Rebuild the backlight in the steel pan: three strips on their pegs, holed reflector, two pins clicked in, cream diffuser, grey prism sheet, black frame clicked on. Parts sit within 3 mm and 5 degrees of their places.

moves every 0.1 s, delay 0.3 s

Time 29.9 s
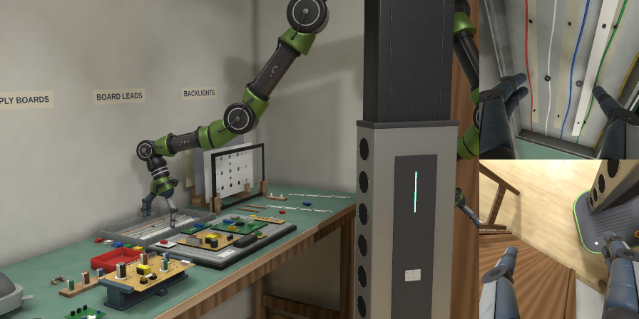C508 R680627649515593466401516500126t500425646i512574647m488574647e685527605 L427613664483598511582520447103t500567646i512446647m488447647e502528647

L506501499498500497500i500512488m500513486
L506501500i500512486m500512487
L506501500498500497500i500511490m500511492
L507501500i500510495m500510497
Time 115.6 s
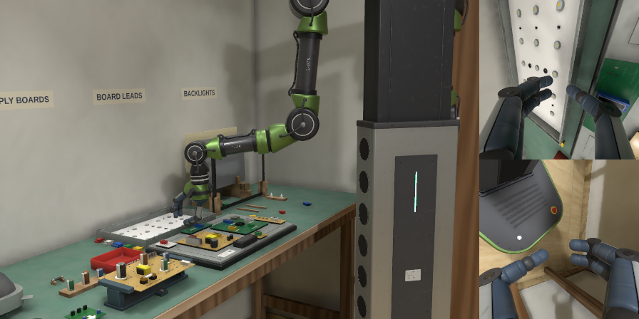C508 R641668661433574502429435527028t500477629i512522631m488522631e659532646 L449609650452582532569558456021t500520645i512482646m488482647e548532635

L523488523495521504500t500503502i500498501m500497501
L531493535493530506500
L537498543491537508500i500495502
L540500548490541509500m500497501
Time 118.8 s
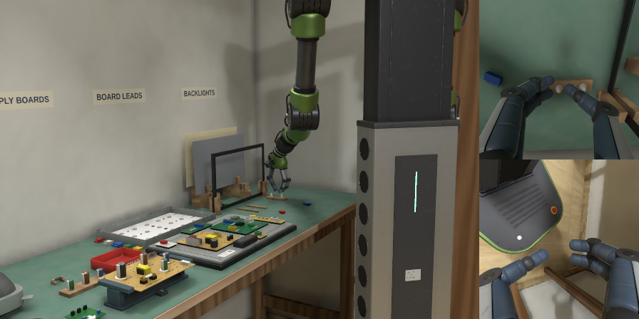C508 R641668662433574502429435527028t500477629i512522631m488522631e659532646 L539609761500600500431500572015t500516645i512484646m488484646e552526666

hold
L500503500
L500508500
L500512500501500501500
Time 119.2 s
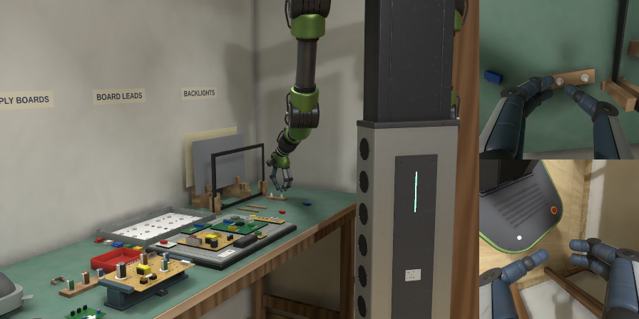C508 R641668661433574502429435527028t500477629i512522631m488522631e659532646 L540609762500600500434501575015t500516645i512484646m488484646e552526667

L500515500
L500514500
L500512500
L500509499
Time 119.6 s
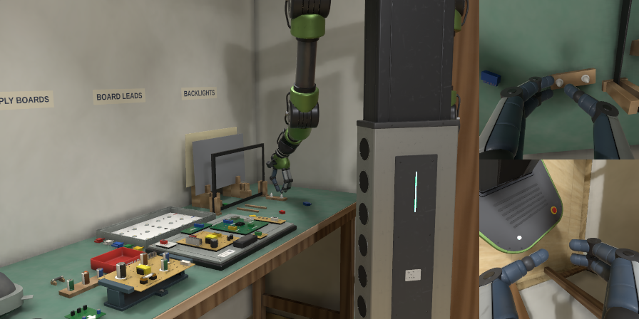C508 R641668662433574502429435527028t500477629i512522631m488522631e659532646 L540612762500600500434500575015t500516645i512484646m488484646e552526668

L500507499
hold
hold
hold
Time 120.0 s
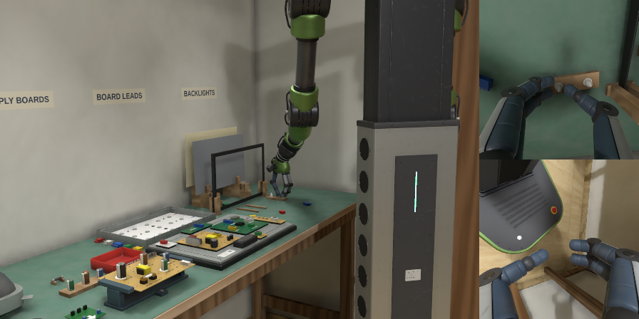C508 R641668662433574502429435527028t500477629i512522631m488522631e659532646 L540616763500600500434499575015t500516645i512484646m488484646e552525670

hold
Lt500497501i500498500m500503500
Lt500495499m500506498
Lt500494499
Lt500494498m500506498
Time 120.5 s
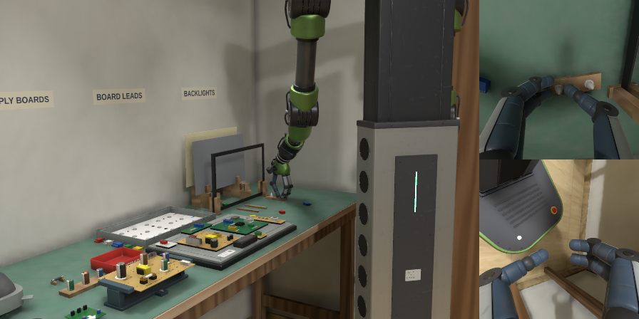C508 R641668661433574502429435527028t500477629i512522631m488522631e659532646 L540617763500600500434499575015t500516645i512484646m488485646e552525671

Lt500494499m500505499
hold
Lt500495499
Lm500505498
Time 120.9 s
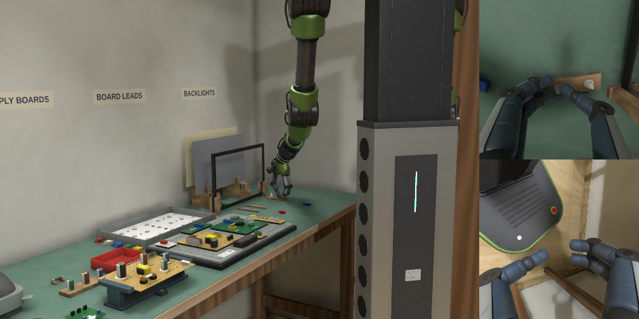C508 R641668662433574502429435527028t500477629i512522631m488522631e659532646 L540617763500600500434499575007t500510644i512482646m488489645e552525671

hold
Lt500497499
hold
hold
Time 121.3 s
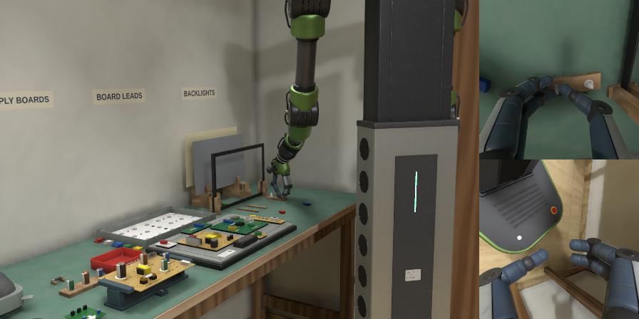C508 R641668661433574502429435527028t500477629i512522631m488522631e659532646 L540617763500600500434499575006t500509645i512482646m488489646e552525671

hold
hold
hold
L500500498
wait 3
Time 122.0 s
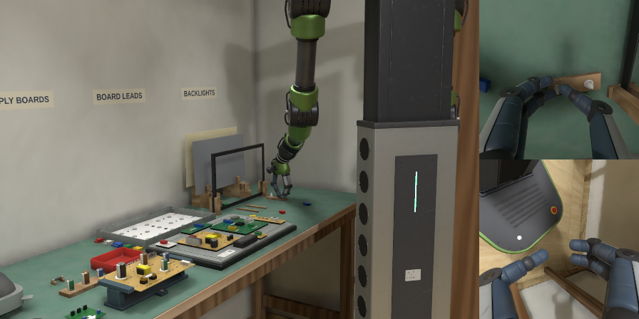C508 R641668662433574502429435527028t500477629i512522631m488522631e659532646 L540617763500600500434499575007t500509645i512482646m488489645e552525671

L500497499
L500493498
L499483496499500499500
L497474490499498499500
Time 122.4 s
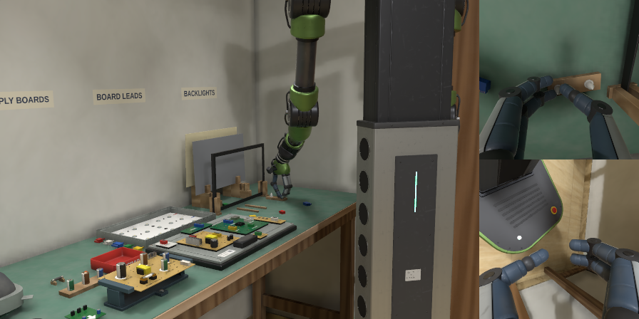C508 R641668662433574502429435527028t500477629i512522631m488522631e659532646 L540617762500600501434499575007t500509645i512482646m488490645e552525670

L493467476499496499500
L488464461499493499500
L483464445499490499500
L479466435499488499500
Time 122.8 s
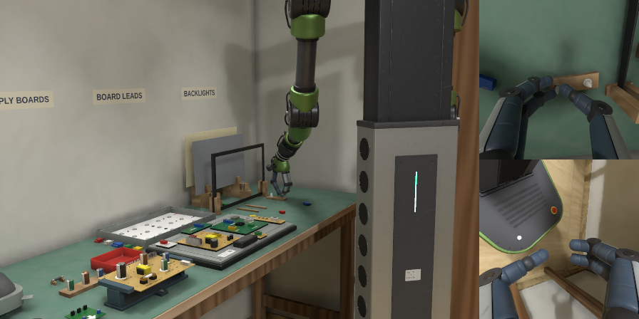C508 R641668662433574502429435527028t500477629i512522631m488522631e659532646 L539611761500600500433500574007t500509645i512482646m488489645e552527665

L475469430499486499500
L473471429499486499500
L469473429498486499500
L466475430498485499500
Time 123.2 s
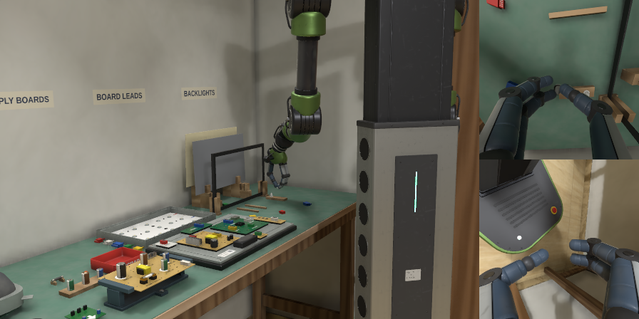C508 R641668661433574502429435527028t500477629i512522631m488522631e659532646 L534601745501600499426501567007t500509645i512482646m488489645e552531645

L461478432498485499500
L457482434499485499500
L451486437499485499500
L447490440499485499500
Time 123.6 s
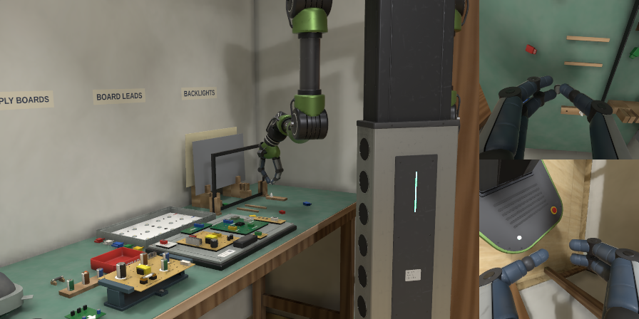C508 R641668661433574502429435527028t500477629i512522631m488522631e659532646 L523592720503600498415504553007t500509645i512482646m488489645e554532628

L442494445499485500500
L438498449499485500500
L434503453499486500500
L430507457500486500500
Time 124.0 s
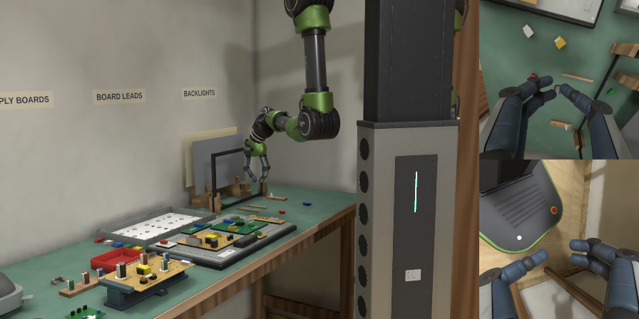C508 R641668661433574502429435527028t500477629i512522631m488522631e659532646 L509588703505600498409505540007t500509645i512482646m488489645e561530619

L427510461500487500500
L424513464500487500500
L422515468499487500500
L421517471499487500500
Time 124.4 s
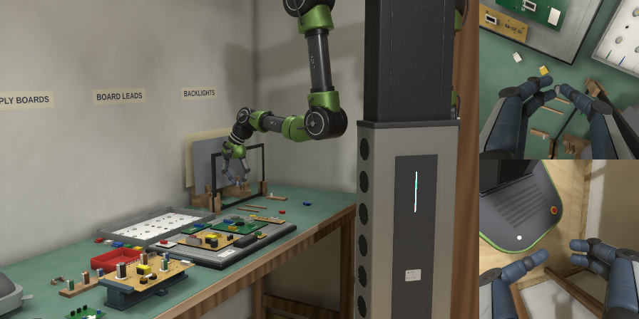C508 R641668661433574502429435527028t500477629i512522631m488522631e659532646 L489589689507600499403507525007t500509645i512482646m488489645e563531625

L420519474500487501500
L420520476500488501500
L420521477500488501500
L421521479500489501500
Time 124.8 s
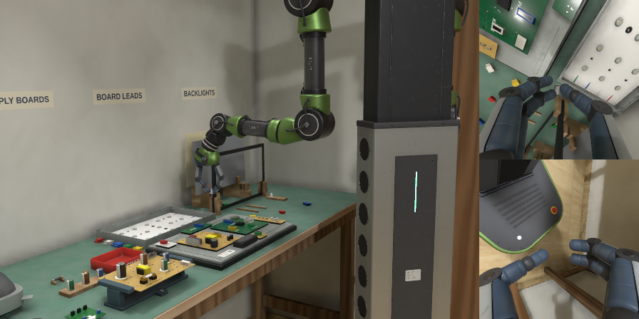C508 R641668661433574502429435527028t500477629i512522631m488522631e659532646 L465594679508600500401508512007t500509645i512482646m488489645e551532635

L423522480500489501500
L427523483500490501500
L441524486500491501500
L457524490
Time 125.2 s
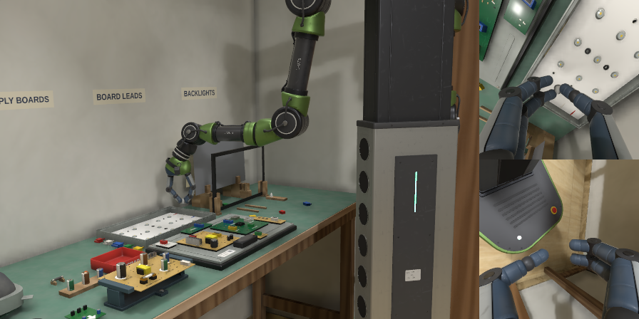C508 R641668661433574502429435527028t500477629i512522631m488522631e659532646 L437602671508600501400508497007t500509645i512482646m488489645e531529642

L475520494500496501500
L488515497
L497508499
L500504499500500500500
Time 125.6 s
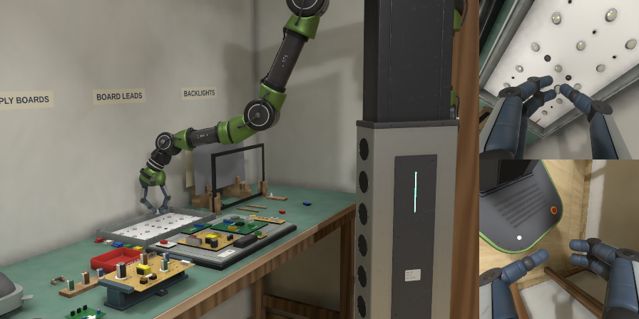C508 R641668661433574502429435527028t500477629i512522631m488522631e659532646 L422609667508600502401508490007t500509645i512482646m488489645e513522646

hold
hold
hold
hold
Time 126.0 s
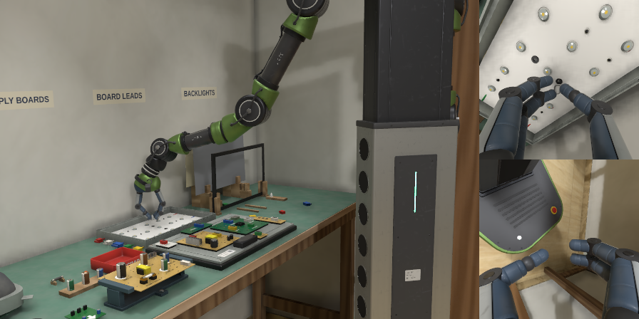C508 R641668661433574502429435527028t500477629i512522631m488522631e659532646 L420612667507600502401507489007t500509645i512482646m488489645e510521646

L501498500
hold
L501500500
L501503500
L501506500
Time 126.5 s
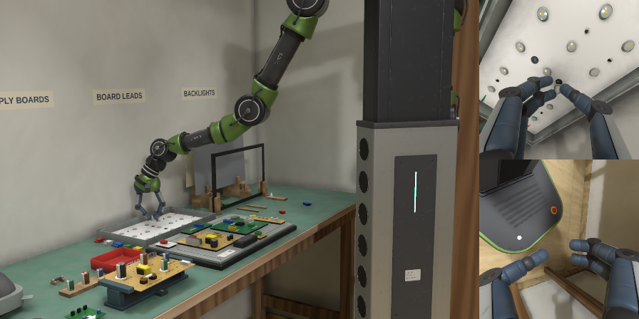C508 R641668661433574502429435527028t500477629i512522631m488522631e659532646 L420612667507600502401508489007t500509645i512482646m488489645e510521646

L502510500
L502510500
L502510500
L502507500
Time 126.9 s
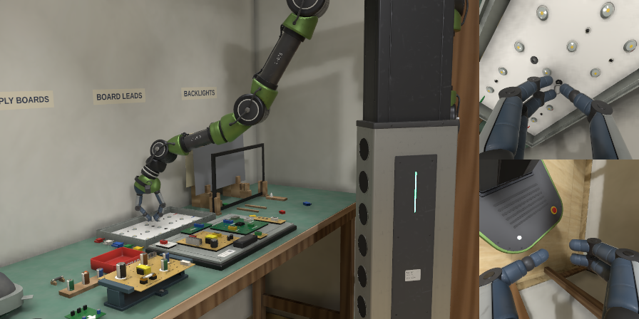C508 R641668661433574502429435527028t500477629i512522631m488522631e659532646 L420614667507600502401508489007t500509645i512482646m488489645e509520647

L501505500
hold
hold
L501500499
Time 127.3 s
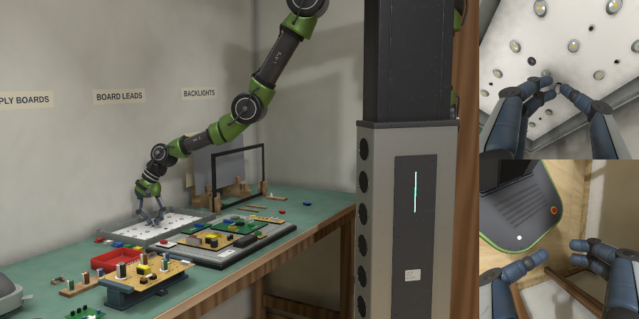C508 R641668661433574502429435527028t500477629i512522631m488522631e659532646 L420617667508600502401508489006t500509645i512482646m488490645e507519647

hold
hold
L502498499
L502496498
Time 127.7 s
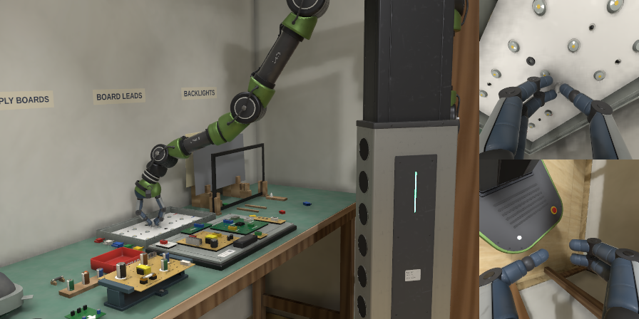C508 R641668661433574502429435527028t500477629i512522631m488522631e659532646 L420617667507600502401508489006t500509645i512482646m488490645e507519647

L501491498
L501486498
L502485499
L502486499t500498499m500502499
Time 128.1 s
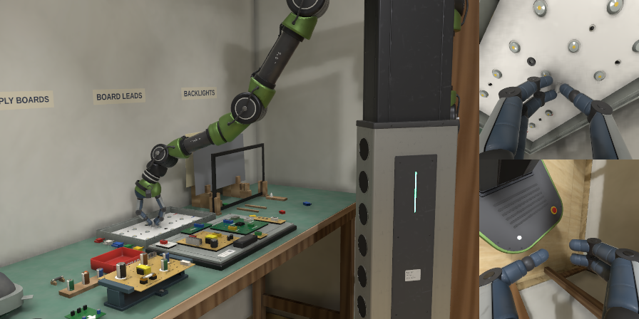C508 R641668661433574502429435527028t500477629i512522631m488522631e659532646 L420616667507600502401508489005t500509645i512482646m488491645e508519647

L501490500t500499500
hold
Lm500501500
hold
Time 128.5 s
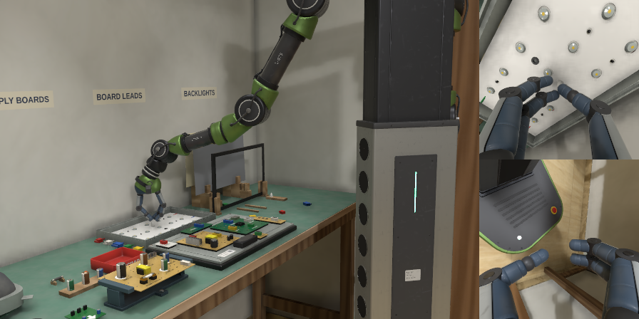C508 R641668661433574502429435527028t500477629i512522631m488522631e659532646 L421612667507600502401508489001t500506644i512482646m488494643e510521646

Lt500506501i500504500m500492503
L502498500t500515501i500498500m500486503
L503496500500500501500t500514501
L506496501499500503500
L510496503499500505500
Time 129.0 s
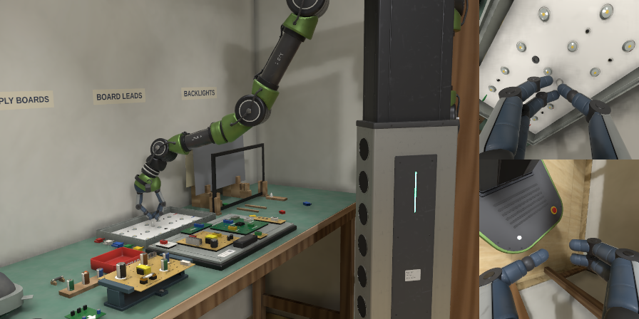C508 R641668661433574502429435527028t500477629i512522631m488522631e659532646 L420612667508600502401508489005t500509644i512484647m488491645e510521646

L513497504499500506500
L513498504499500506500
L510498503
hold
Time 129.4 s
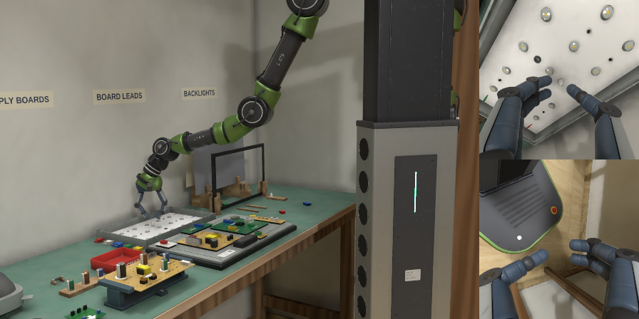C508 R641668661433574502429435527028t500477629i512522631m488522631e659532646 L422611668504600501401504489023t500521645i512481647m488481647e515523646

hold
hold
hold
hold
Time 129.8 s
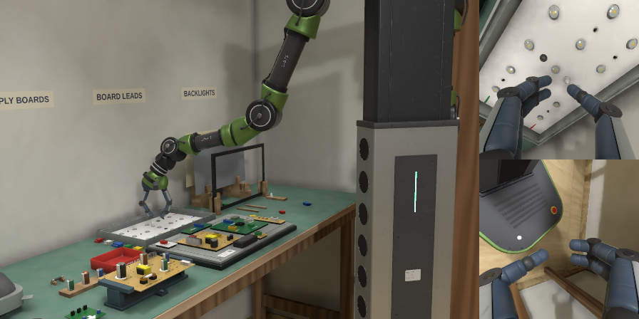C508 R641668661433574502429435527028t500477629i512522631m488522631e659532646 L425611669500600500401500489023t500521645i512480647m488480647e519525645

hold
L502499500
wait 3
Lt500499500i500501500m500501500
L501500499t500497499i500503499m500503499
L501502499t500497500i500503500m500503500
L500504499t500498500i500501500m500502500
L500505499t500496499i500503499m500503499
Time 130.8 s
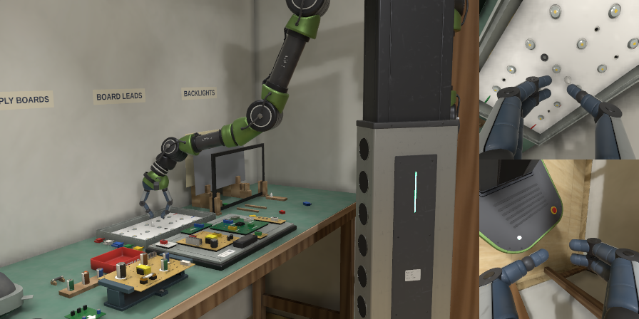C508 R641668661433574502429435527028t500477629i512522631m488522631e659532646 L425611669500600500401500489022t500520645i512481646m488481646e519525645

L500505499t500499500i500501500m500501500
L501506499t500497499i500503499m500503499
L501506499t500501500i500499500m500499500
L502507499t500497500i500502500m500502500
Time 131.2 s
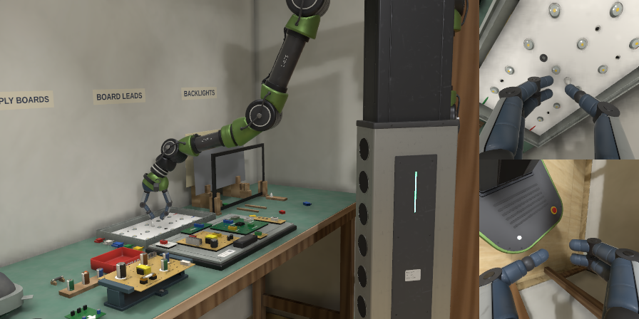C508 R641668661433574502429435527028t500477629i512522631m488522631e659532646 L425613669500600500401500489015t500516644i512484646m488484646e518525646

L503508498t500495499i500504499m500504499
L504510498t500495499i500505499m500505499
L504511498t500504502i500498501m500498501
L505510498t500507503
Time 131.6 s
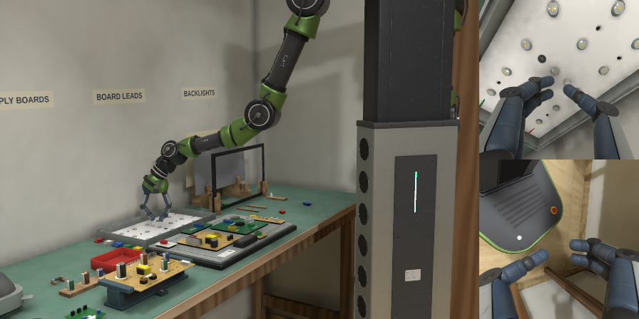C508 R641668661433574502429435527028t500477629i512522631m488522631e659532646 L424614669499600500401499489011t500513643i512486646m488486646e518524646

Lt500509504
Lt500510505
Lt500510505
Lt500510505
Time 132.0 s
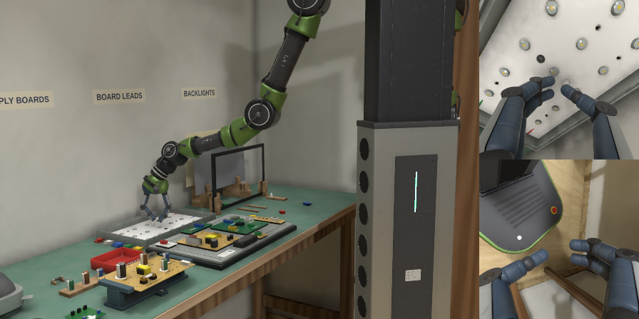C508 R641668661433574502429435527028t500477629i512522631m488522631e659532646 L424614669498600501401498489011t500512643i512484646m488485646e518524646

Lt500511505
hold
Lt500511504
L503511499t500511504
